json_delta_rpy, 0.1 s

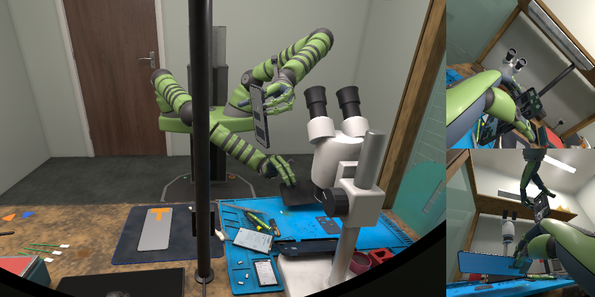R 811 239 57, 97 19 -13, 20 -41 89, 0, tips 14 33 146, 23 44 143, 5 48 144. L 809 116 290, 52 -82 -23, -85 -52 -7, 79, tips 14 4 146, 23 -89 144, 6 -89 145. Camera 1431 -1 440, -92 6 -39, 6 100 1

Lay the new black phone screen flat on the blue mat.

{"left": {"grip": 0.54}}
